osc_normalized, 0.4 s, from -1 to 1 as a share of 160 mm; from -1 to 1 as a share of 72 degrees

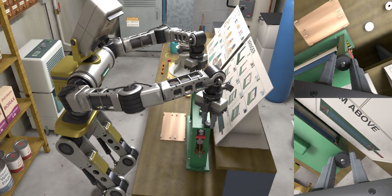R 585 -189 253, 0 0 -100, 84 -54 0, 27. L 509 126 252, 0 0 -100, 59 81 0, 27. Base. Camera 551 -1046 949, -19 80 -57, 98 21 -3

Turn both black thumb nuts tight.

[0.000, 0.000, 0.000, -0.001, 0.001, 0.301, 0.23, 0.000, 0.000, 0.000, 0.000, 0.000, 0.000, 0.64, 0.000, 0.000, 0.000]
